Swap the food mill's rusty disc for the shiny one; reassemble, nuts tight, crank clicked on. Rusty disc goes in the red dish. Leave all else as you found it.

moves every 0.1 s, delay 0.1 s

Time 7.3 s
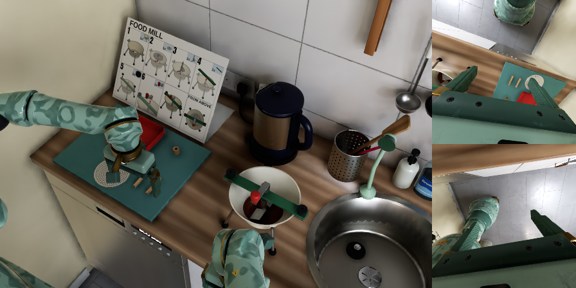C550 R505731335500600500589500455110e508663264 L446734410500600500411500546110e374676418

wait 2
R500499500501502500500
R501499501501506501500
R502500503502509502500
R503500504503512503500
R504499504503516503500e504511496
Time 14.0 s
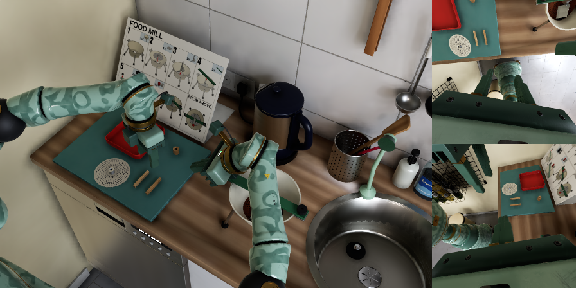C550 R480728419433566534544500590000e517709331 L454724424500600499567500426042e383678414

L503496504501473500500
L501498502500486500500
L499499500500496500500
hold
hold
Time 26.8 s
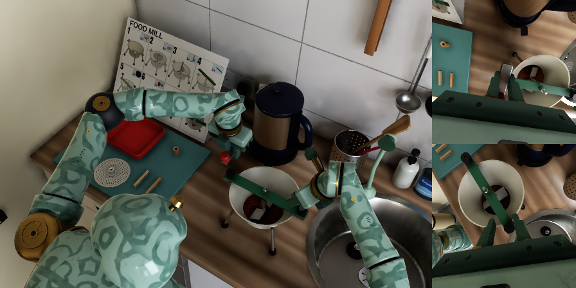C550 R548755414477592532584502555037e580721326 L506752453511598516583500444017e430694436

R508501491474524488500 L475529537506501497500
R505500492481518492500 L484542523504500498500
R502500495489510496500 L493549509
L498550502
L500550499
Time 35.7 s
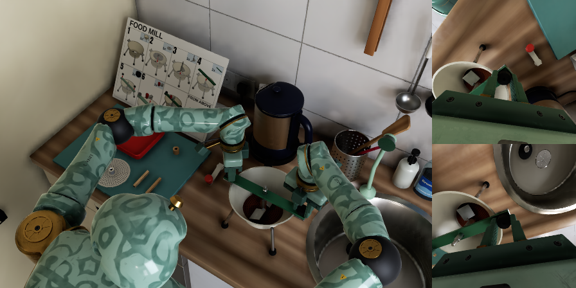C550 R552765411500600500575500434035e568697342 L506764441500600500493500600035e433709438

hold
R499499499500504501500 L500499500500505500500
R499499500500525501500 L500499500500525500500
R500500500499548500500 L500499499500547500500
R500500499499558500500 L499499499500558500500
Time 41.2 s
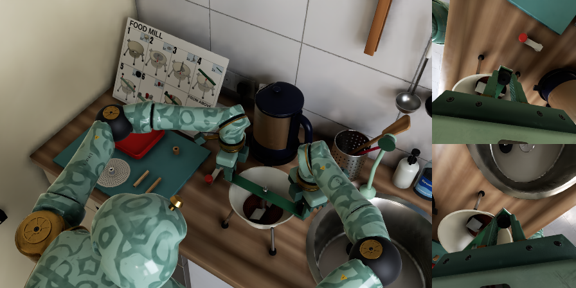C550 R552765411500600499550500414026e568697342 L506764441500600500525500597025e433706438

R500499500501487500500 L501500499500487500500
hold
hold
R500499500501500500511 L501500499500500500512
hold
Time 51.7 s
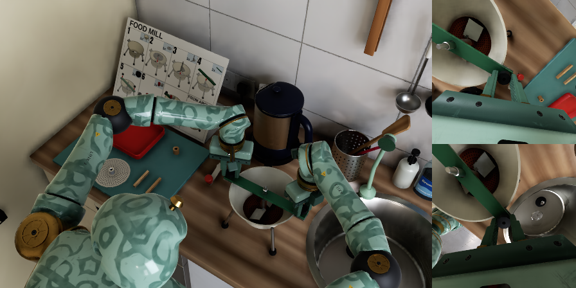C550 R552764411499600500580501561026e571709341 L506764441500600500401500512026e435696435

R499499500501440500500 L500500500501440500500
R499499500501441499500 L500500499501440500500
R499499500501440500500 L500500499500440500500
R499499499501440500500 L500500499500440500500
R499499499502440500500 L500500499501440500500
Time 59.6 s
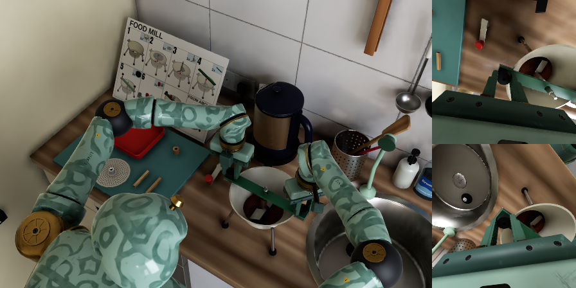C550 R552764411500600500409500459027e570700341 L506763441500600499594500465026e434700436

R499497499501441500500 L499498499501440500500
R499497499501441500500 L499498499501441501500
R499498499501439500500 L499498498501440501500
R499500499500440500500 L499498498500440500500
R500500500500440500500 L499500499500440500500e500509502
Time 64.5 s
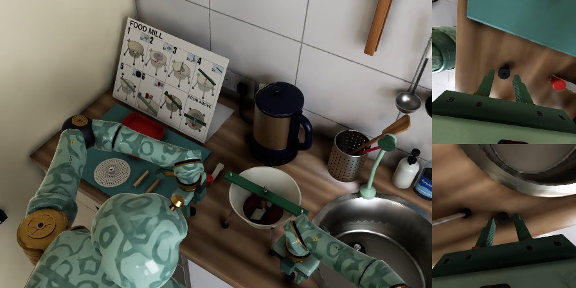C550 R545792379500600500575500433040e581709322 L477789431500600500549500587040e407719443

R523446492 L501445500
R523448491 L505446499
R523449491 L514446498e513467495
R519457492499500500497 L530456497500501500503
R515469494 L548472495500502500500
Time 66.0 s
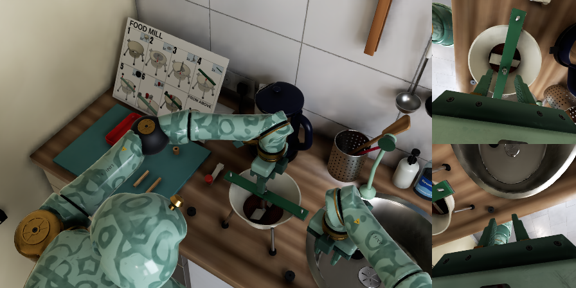C550 R560755373500600500574500433034e581692304 L529754426499600500555501583047e457701423

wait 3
R500500500
hold
hold
R499500500
hold
L499501500
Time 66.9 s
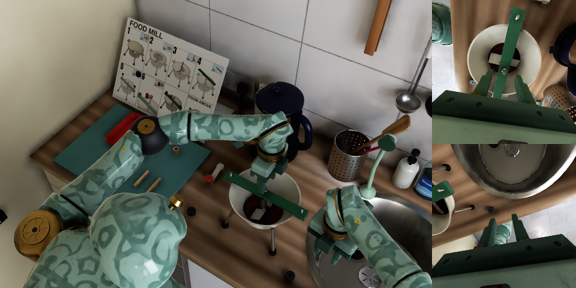C550 R561756374500600500574500433034e581692304 L529754426500600500555500583047e457701423

L500508500
L500517500
L500522500
L500523500
L499518500
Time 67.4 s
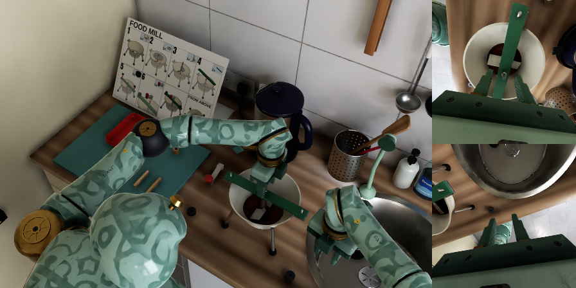C550 R561756374500600500574500433034e581692304 L529761426500600500556500583047e457704424

L499513499
L499507499
hold
L500500500
L500500500500500500460
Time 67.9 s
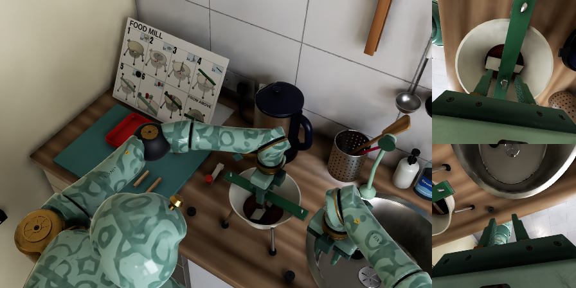C550 R561756374500600500574500433034e581692304 L529767426500600500555500583047e457708424

L499500500500500500460
L499499500500500500460
L500499500500500500490
L500499499500500500490
L499499499500500500490
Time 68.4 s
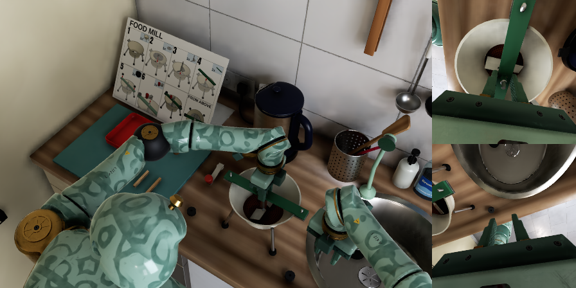C550 R561756374500600500574500433034e581692304 L529767426500600500555500583027e457708424

hold
hold
hold
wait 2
L500486500
R499499501 L498471501500502500500
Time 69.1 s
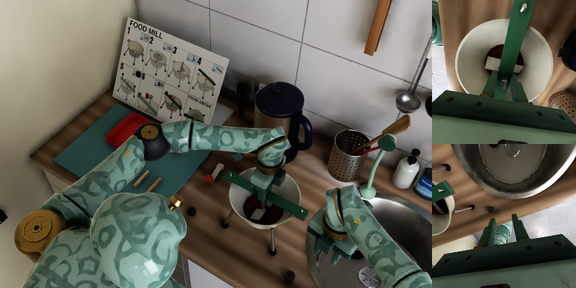C550 R561756374500600500574500433034e581692304 L529767426500600500555500583027e457708424

R493496509 L489464506500508500500
R486494520 L476466513500517500500
R478493535 L459478524500528500500
R472493545 L447493532499537500500
R468495550 L441500535499541501500
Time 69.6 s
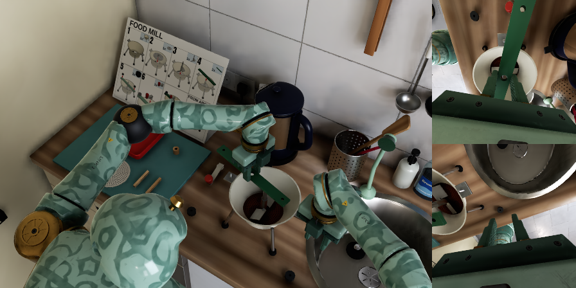C550 R554753385500600500574499433034e578690314 L517752433501600501579499561027e447698429

R467497552501500501500 L440500535499542501500
R467498552 L441499534500542501500
R468499551 L441499534500542501500
R469500550 L441502534500542501500
R470500547 L443508533499541501500
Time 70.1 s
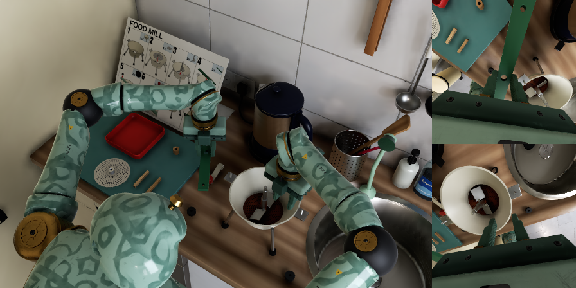C550 R537752413500600499574500433034e565689343 L485752452500600500599500487027e416695439

R478502534 L454522526500532501500
R487504521 L467536519500523501500
R495503510 L482546510500513501500
R499501503 L493550503500505500500
L499550500
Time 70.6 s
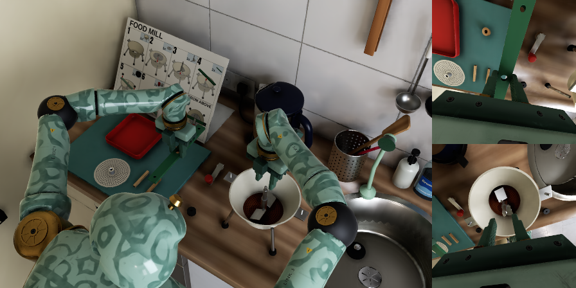C550 R528754426500600500574500433034e551692357 L467769463499600500583500445027e399701441

L499549499
L500543499
L500537499501500500500
L500526499
L500515499
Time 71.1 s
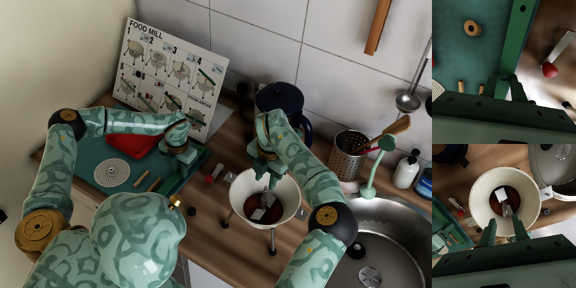C550 R528754426500600500574500433034e551692357 L467793463499600500583501445027e401714443

L499506499
L499502500
R500500500 L499501500
hold
hold
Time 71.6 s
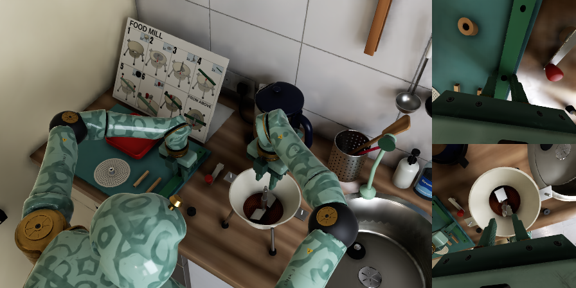C550 R528754426500600500574500433034e551692357 L467795463500600500583500445027e401717443

L499501500500500500500
R500504500 L499501500500500500517
R501513499
R501522499
R502526500 L500501499
R501523500 L500495499
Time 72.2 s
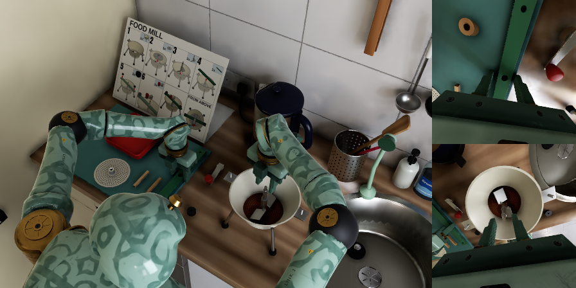C550 R528759426500600500574500433034e552695358 L467795463500600500583500444044e401717443

R500517500 L500485499
R499510499 L501471499
R499504499 L503460499
R500501499500500500466 L508454499500500500497
L515455498
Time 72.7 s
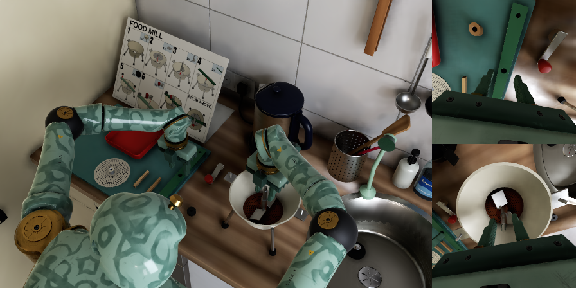C550 R528767426500600500574500433034e553700358 L467784463500600500583500444044e400711443

L518461497500500501497
L515472497
L509483498
L504493500
L501498500
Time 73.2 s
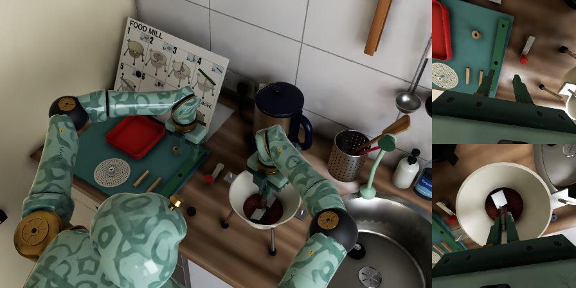C550 R528767426500600500574500433011e553700359 L474767462499600500583501444040e406702442

hold
hold
R500487500
R500472499 L501499499
R499457499 L509493493
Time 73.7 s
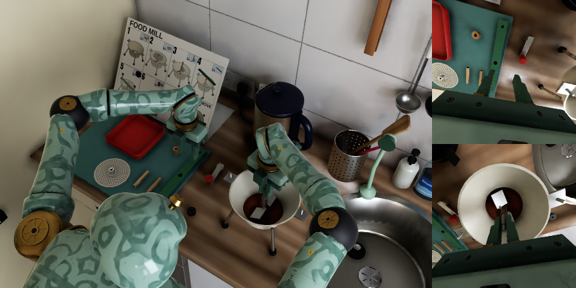C550 R529764426500600500574500433011e553699358 L475766462499600500583501444040e406702442

R500449496 L520486485
R506449486 L534482476
R514456473 L545482470
R523472458 L552485465500500499500
R528488447 L555490462
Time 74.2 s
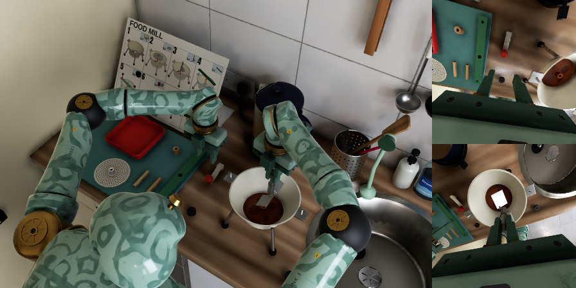C550 R532740418500600501574500433011e554685351 L491759451499600500583501444040e418698440

R530497442 L555496462
R531499441499499501500 L554499463
R529500442 L552500465
R527500445 L549500467
R521500457 L537503474
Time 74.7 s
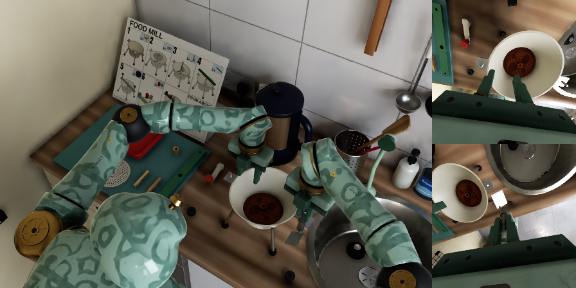C550 R549739388499600501575501434011e573682322 L520757432499600500583500445040e446698430

R514500471 L523506484
R506500486 L510505494
R501500496
hold
R500499499
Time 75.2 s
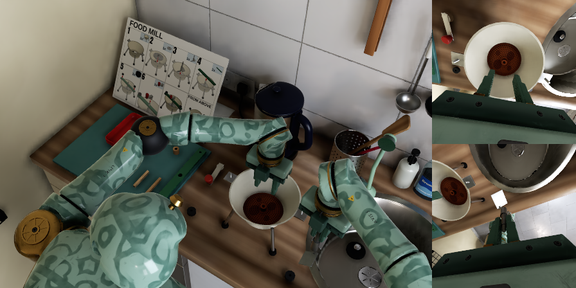C550 R554739378499600500575501434011e577684308 L529759426500600500583500445040e457701423

L500501499
L500510500
L500521500
L499532500
L499538500
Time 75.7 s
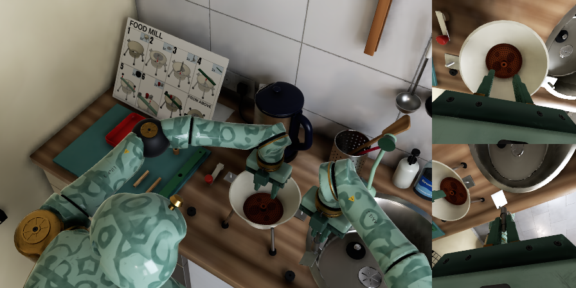C550 R554739377499600500575501434011e577684308 L530765426500600500583500445040e457703423

L499539500
L500535500
L500526500
L500517500
L499509500
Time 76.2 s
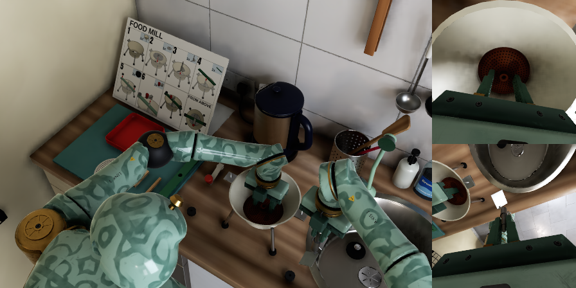C550 R554739377499600500575501434011e577684308 L530783426500600500583500445040e458715424

hold
hold
hold
L500499499500500500460
hold
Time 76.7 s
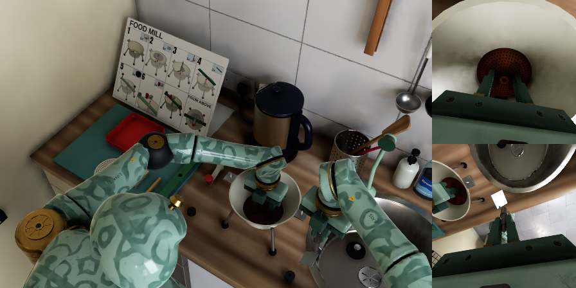C550 R554739377499600500575501434011e577684308 L529785426500600500583500445034e458716424

hold
hold
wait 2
L500485500
L500469500
L499454500
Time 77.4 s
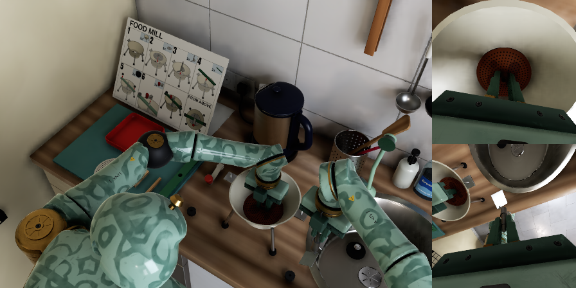C550 R554739378499600500575501434011e577684308 L530781426500600500583500445017e458715424

L497448501
L488448508
L476455516
L461472528
L449489537
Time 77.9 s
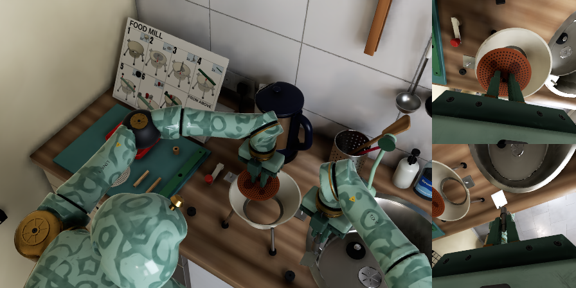C550 R554739377499600500575501434011e577684308 L523756431501600500583500444017e452699426

L444498541
L443500542
L443503541
L442506541
L442512541
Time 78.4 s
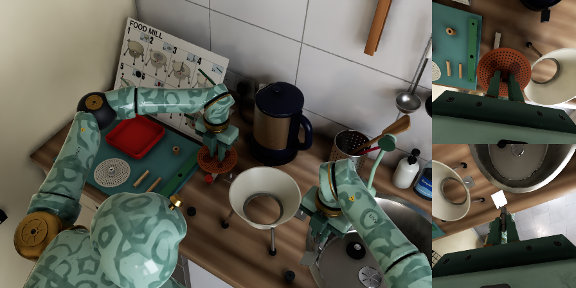C550 R554739377499600500575501434011e577684308 L493756453501600500583499444017e424696438

L443516542
L445519540
L447520539
L446522539
L447521538500500500500
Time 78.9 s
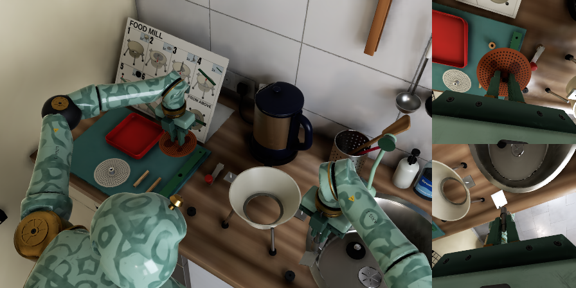C550 R554739377499600500575501434011e577684308 L464765475501600500583499444017e401701441

L446522538
L447521539
L448521538
L451519535
L461515528
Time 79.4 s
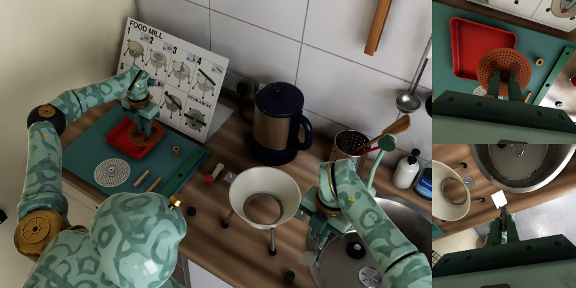C550 R554739378499600500575501434011e577684308 L435777496501600499583499444017e390709441

L474510519
L487504510
hold
hold
hold
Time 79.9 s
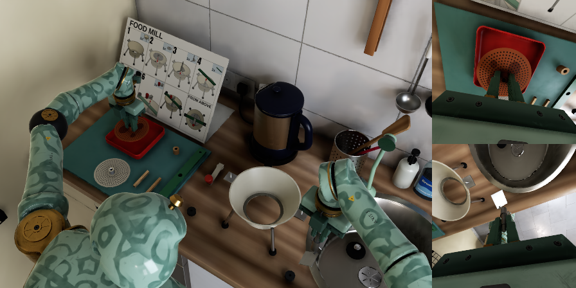C550 R554739378499600500575501434011e577684308 L426781503501600500583499445017e390713441

hold
hold
L501499499
hold
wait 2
L502509503500500501500
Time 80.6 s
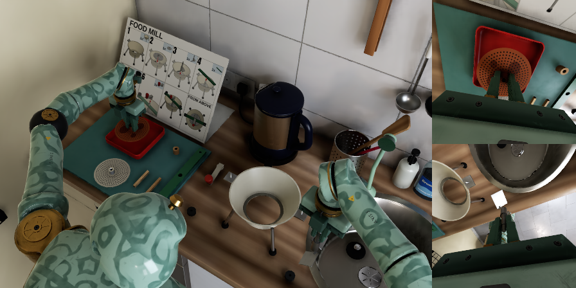C550 R554739378499600500575501434011e577684308 L426781503501600500583499444017e390713441

L504520506
L504524505
L501521502500500500500
L499516500
L500511499
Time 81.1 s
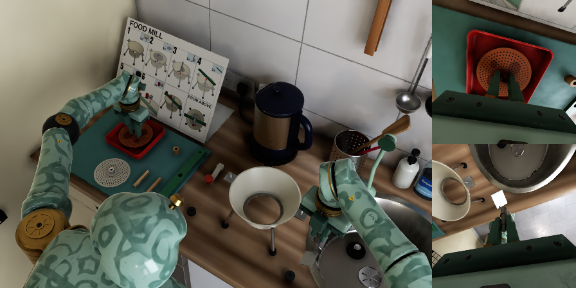C550 R554739378499600500575501434011e577684308 L427792505499600499583500444017e396719442

L500505499
hold
hold
L499501500500500500519
hold
hold
